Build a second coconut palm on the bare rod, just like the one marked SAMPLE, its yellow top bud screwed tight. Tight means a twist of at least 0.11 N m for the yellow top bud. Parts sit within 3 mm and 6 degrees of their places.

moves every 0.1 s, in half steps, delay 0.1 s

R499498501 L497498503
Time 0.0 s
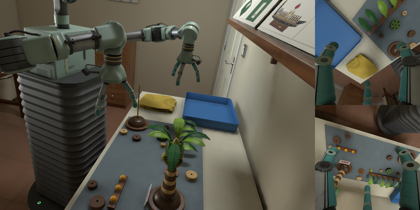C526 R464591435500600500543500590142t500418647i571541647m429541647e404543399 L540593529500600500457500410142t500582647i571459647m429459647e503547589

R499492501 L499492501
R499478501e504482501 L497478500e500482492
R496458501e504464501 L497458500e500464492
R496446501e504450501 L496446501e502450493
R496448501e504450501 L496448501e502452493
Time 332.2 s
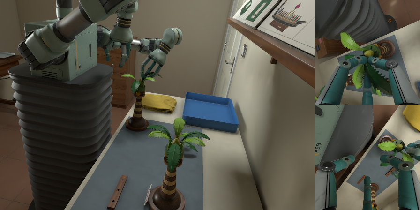C526 R460567492487599508599513492070t500457647i537521647m463521646e466500418 L490590516450583474500530595002t500510645i508495645m492496645e498569591

hold
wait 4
R497498494 L497498494
hold
Lm503500499
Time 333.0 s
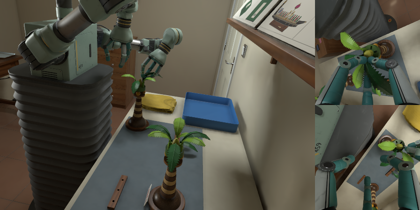C526 R460567492487599508599513492070t500457647i537521647m463521646e466500418 L491590516450583474500530595002t500510645i508495645m492496645e498569591

hold
R496498499
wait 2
L499498501499502501500
L500498506
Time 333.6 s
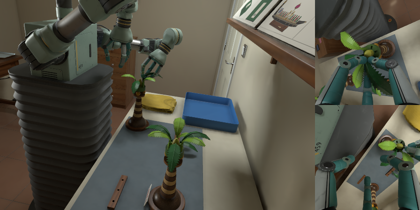C526 R460567492487599508599513492070t500457647i537521647m463521646e466500418 L491590515450583474500530595002t500510645i508495645m492496645e498569591

L500500506500502503500
hold
hold
L497498497
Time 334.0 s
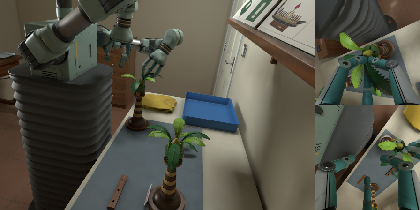C526 R460567492487599508599513492070t500457647i537521647m463521646e466500418 L491590516448582475501530595002t500510645i508495645m492496645e498569592

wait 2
L497500497500498500500
L497500497501496499500
L497502497
hold
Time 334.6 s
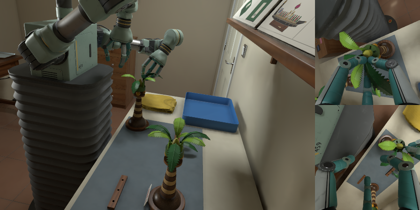C526 R460567492487599508599513492070t500457647i537521647m463521646e466500418 L491591516449582474500530595002t500510645i508495645m492496645e498569591

L496502499
L496504499
L496504499
L497504497
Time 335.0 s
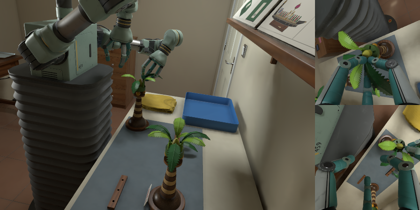C526 R460567492487599508599513492070t500457647i537521647m463521646e466500418 L491592516449582474499529596002t500510645i508495645m492496645e498570592

hold
hold
L497498500
Li496501498
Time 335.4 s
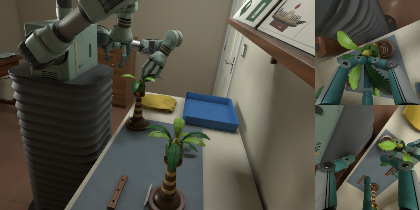C526 R460567492487599508599513492070t500457647i537521647m463521646e466500418 L491592516449582474499529596002t500510645i508495645m492496645e498570592

hold
hold
L497500500497502503500
L499504501494504503500
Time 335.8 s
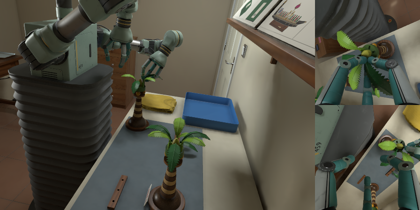C526 R460567492487599508599513492070t500457647i537521647m463521646e466500418 L491592516449582474500530596002t500510645i508495645m492496645e498570592

L499506501493504504500
L500508500
L499508499
L499506499m503499499
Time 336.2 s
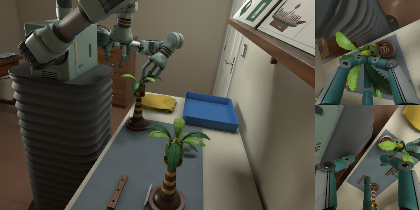C526 R460567492487599508599513492070t500457647i537521647m463521646e466500418 L491594517446580473501533594002t500510645i508495645m492496645e497572593

L497504497501500501500
Lt500499500i497501499m502500499
Li499500500m501500500
Lm500501500
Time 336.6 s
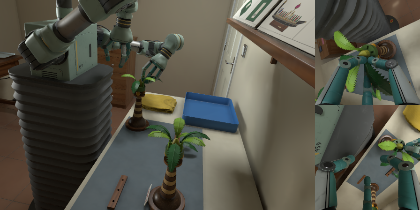C526 R460567492487599508599513492070t500457647i537521647m463521646e466500418 L491595516446580473501532595002t500509645i508495645m493495645e497572593

hold
hold
L499498499500502500500t500501500i501500500m500499500
L500500500500504500500t500504500i503499500m497498500
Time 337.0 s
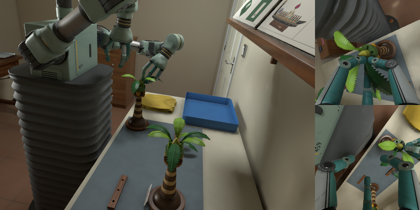C526 R460567492487599508599513492070t500457647i537521647m463521646e466500418 L491595516446580473501532595003t500509645i509494646m492496645e497572592

L503500500501506501500t500509500i507496500m492495500
L504500501503508500500t500505500i505497500m495497500
L507496502503508500500t500511501i510494501m489494501
L507494502503508500500t500505501i505497501m495497501
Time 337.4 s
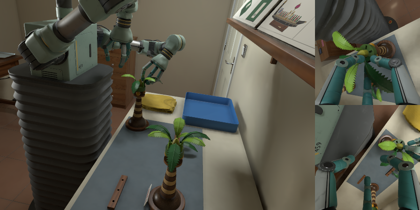C526 R460567492487599508599513492070t500457647i537521647m463521646e466500418 L492595517444580476504532595016t500516645i514492646m486492645e497571592

L508492500503508500500t500512501i511494501m489493501
L508490500t500510500i509495500m490494500
L506490500t500509500m492495500
Li504498500
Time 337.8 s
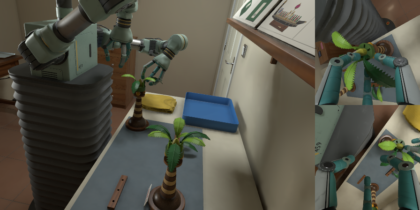C526 R460567492487599508599513492070t500457647i537521647m463521646e466500418 L494594518443580479508530595041t500529646i525486647m475486646e499568590

Li502499500
hold
hold
R509506492499522501500t500509500i493496500m507496500 L504484501t500508500i508496500m492496500
R523514486493546504500t500512500i490494500m510494500 L513468504t500504500i504498500m496498500
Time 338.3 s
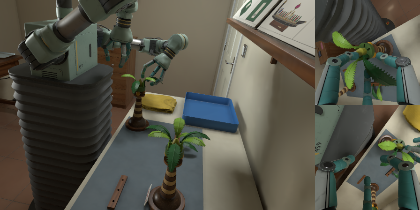C526 R460567492487599508599513491069t500457647i537521647m463521646e466500418 L495594518443580479508530595048t500532646i528484647m472484646e499568590

R541526476489578508500t500512500i489494500m510494500 L516446504t500509500i509495500m491495500
R554534470486598511500t500512500i489494500m510494500 L511430503t500506500
R561540465483614511500t500512500i489494500m510494500e503516483 L504414501
R563540464481618510500t500512500i489494500m510494500e503514486 L500406503500504500500m498499500
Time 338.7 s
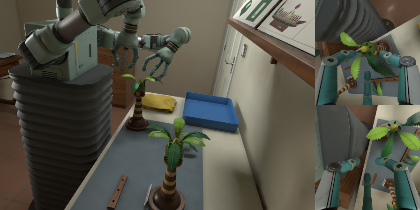C526 R468572488485599507582516446040t500473647i525514647m475514647e466502416 L498585519443580479508530595067t500542646i536479647m464479646e500562590

R561540465480620511500t500506500i493496500m510495500e504512493 L500414520499512493500
R561538465480620511500t500505500i495497500m505498500 L502428542495524483500
R561538465479620512500t500501499i499499499m501500499 L510438577490540470500
R561538468477620511500t500505498i494497497m504498497 L514442601488556462500
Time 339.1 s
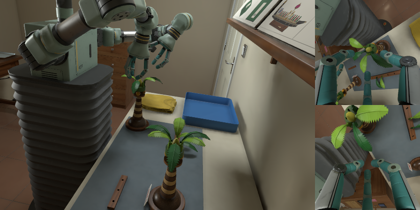C526 R480579482483598507523511403020t500483647i516509647m484509647e467504414 L499571524447583483518531593069t500543646i537479647m463479646e500550590

R560538470477618511500t500501500i498499500m502499500 L514446606491560462500
R560538470476618510500t500503499i496498499m503498499 L512454595495556466500
R558538468476618510500t500502499i497498499m504498499e515516513 L508466568499544476500
R558538465474620511500t500503499i496497498m504497498 L507476544500530483500e467446521
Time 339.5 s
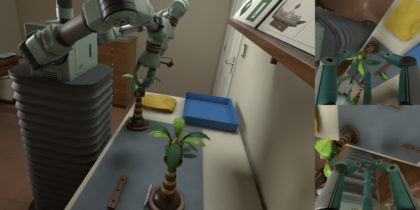C526 R491586477480598506452496413014t500485646i512507646m487508645e469507414 L502562542462592493555528579069t500543646i537479647m463479646e491533601

R560538464474620511500t500498501i502501501m499501501 L501486521500516492500
R561538465474618511500m497501502
R564540465473618510500
R564542465472618511500
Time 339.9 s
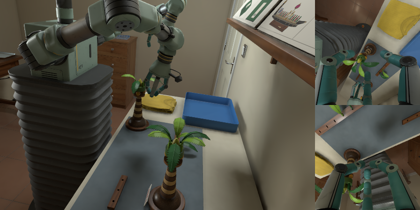C526 R502594471477597506407480469014t500485646i513507646m487507646e472510416 L503560546467594497564525573069t500543646i537479647m463479646e487526605

R566542464472618511500
R567542463470618510500e532552522
R568544461470616510500e537570515
R567544463470614510500e534574515
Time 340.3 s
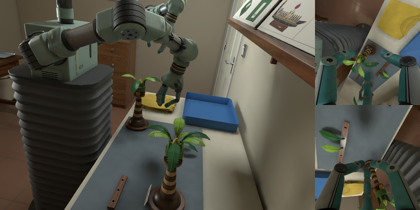C526 R515601465475597506413475543015t500484646i513508646m486507646e476517420 L503560546467594497564525573069t500543646i537479647m463479646e486526605

R561540465472602508500e531574517
R551534470476588507500e527560524 L497498497
R536524479483564505500e521550521
R523514486489542503500e514532520
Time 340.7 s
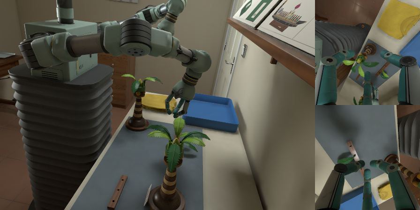C526 R526609459473596506456482588015t500484646i513508646m486507646e482529422 L503560546467594497564525573069t500543646i537479647m463479646e487526605

R510506493494522500500
hold
hold
hold
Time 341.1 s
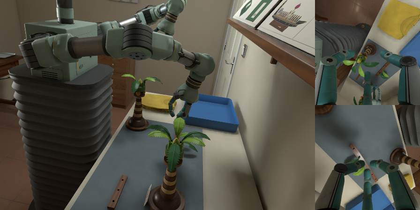C526 R528610458473596506469485594015t500484646i513508646m486507646e483532424 L503560546467594497564525573069t500543646i537479647m463479646e487526605

B500501500
B500509500
B500522500
B500535500
B500541500
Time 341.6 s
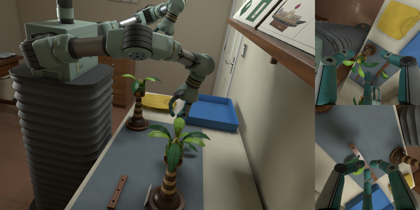C526 R529611460474596507469484594015t500484646i513508646m486507646e484532428 L503560548467594498564524573069t500543646i537479647m463479646e487526609

B500540500
B500530500
R494498489500500500500 B500515500
hold
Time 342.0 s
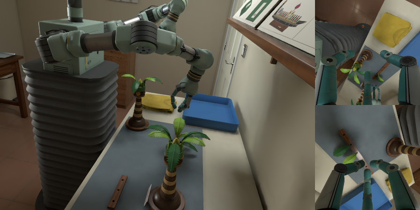C526 R532610480473596505469486594015t500484646i513508646m486507646e487532443 L507561569467594496564526572069t500543646i537479647m463479646e490526624

hold
hold
hold
R498496518
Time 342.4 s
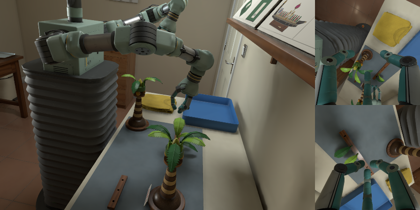C526 R532611475473596507469485594015t500484646i513508646m486507646e486532443 L506560563467594498564524573069t500543646i537479647m463479646e491526624

hold
hold
hold
hold
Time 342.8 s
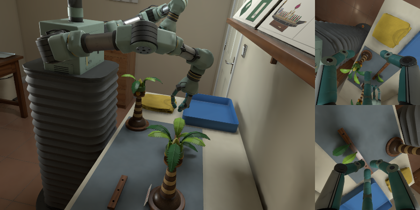C526 R532610479473596506468486594015t500484646i513508646m486507646e487532444 L507560568467594496564525573069t500543646i537479647m463479646e490526625

hold
hold
hold
R496504501e504514507 L497504503e504506496
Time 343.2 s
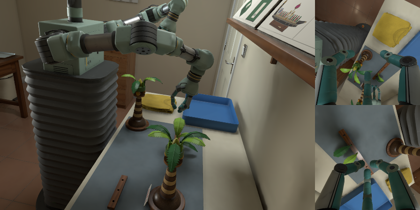C526 R532610477473596506469485594015t500484646i513508646m486507646e487532444 L507560566467594497564525573069t500543646i537479647m463479646e490526625

R496518499e503528506 L497518500e503520494
R496536496e503546506 L496534496e503538494
R496552496e503560506 L496550496e503552494
R497562497e506568506 L497560494e504562496
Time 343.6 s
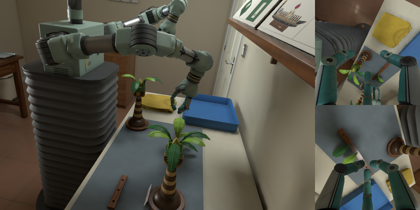C526 R532614478473596506468486594015t500484646i513508646m486507646e487535444 L507563567467594497564525573069t500543646i537479647m463479646e490529625

R497564500e506568506 L497564497e504562499
R497554500e506562506 L496556499e504556499
R496542499e503552506 L496544499e503546497
R496540499e503552506 L496542499e503546494
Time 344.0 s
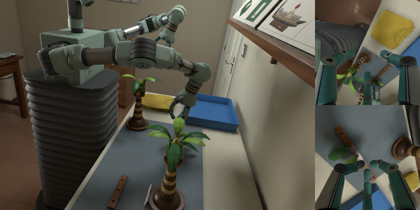C526 R532625478473596506469485594015t500484646i513508646m486507646e487546444 L507575566467594497564525573069t500543646i537479647m463479646e491540625

R494544497e503556506 L496544499e503548494
R496550499e503560506 L497548497e503552494
R496550499e503558506 L497548497e503552494
R497544500e503556506 L497544497e503548494
